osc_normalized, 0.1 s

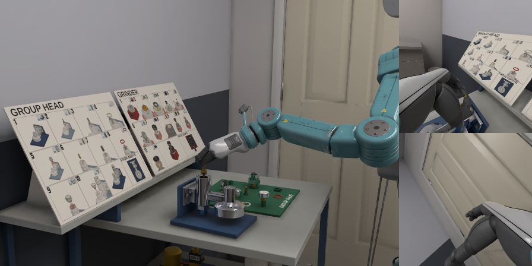R 311 -463 362, 94 33 -1, 32 -89 32, 96, tips 15 -12 123, 21 106 124, 4 106 125. L 460 600 170, 76 0 -65, -1 -100 0, 0, tips 18 -36 106, 19 -54 108, 7 -44 68. Base. Camera -304 1555 485, 62 -76 -19, -78 -63 1

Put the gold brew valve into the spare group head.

[0.000, 0.000, 0.000, 0.000, 0.000, 0.000, -1.00, 0.000, 0.000, 0.000, 0.000, 0.000, 0.000, 0.000, 0.000, 0.000, -0.001, 0.005, -0.042, 0.000, 0.000, 0.000, 1.00, 0.000, 0.000, 0.000, 0.000, 0.000, 0.000, 0.000, 0.000, 0.000, 0.000, 0.000, 0.000]
